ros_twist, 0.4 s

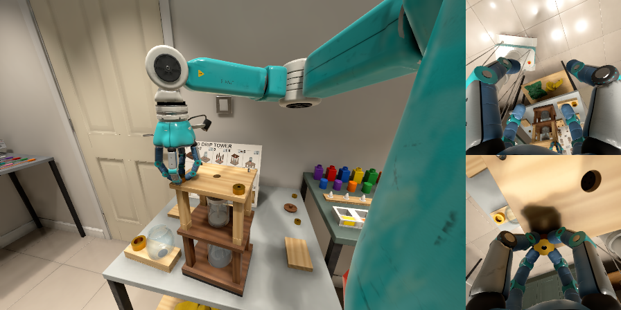R 434 -237 318, 1 1 -100, -71 70 0, 18, tips 0 -15 122, 16 0 122, 0 17 122, -15 0 122. L 307 319 527, 0 0 -100, 63 77 0, 77, tips 0 45 123, 45 0 123, 0 -46 123, -46 0 123. Base. Head -50 20. Camera 136 -72 485, 60 -72 -34, -77 -64 0

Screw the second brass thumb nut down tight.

right_twist: {linear: {x: 0.001, y: 0.000, z: 0.000}, angular: {x: 0.00, y: 0.00, z: -1.11}}
right_gripper: {position: 0.003}
right_thumb: {thumb_x: 0.000, thumb_y: 0.000, thumb_z: 0.000}
right_index: {index_x: 0.000, index_y: 0.000, index_z: 0.000}
right_middle: {middle_x: 0.000, middle_y: 0.000, middle_z: 0.000}
right_ring: {ring_x: 0.000, ring_y: 0.000, ring_z: 0.000}
left_twist: {linear: {x: 0.000, y: 0.000, z: 0.000}, angular: {x: 0.00, y: 0.00, z: 0.00}}
left_gripper: {position: 0.078}
left_thumb: {thumb_x: 0.000, thumb_y: 0.000, thumb_z: 0.000}
left_index: {index_x: 0.000, index_y: 0.000, index_z: 0.000}
left_middle: {middle_x: 0.000, middle_y: 0.000, middle_z: 0.000}
left_ring: {ring_x: 0.000, ring_y: 0.000, ring_z: 0.000}
cmd_vel: {linear: {x: 0.000, y: 0.000}, angular: {z: 0.000}}
head: {pan: 0.00, tilt: 0.00}
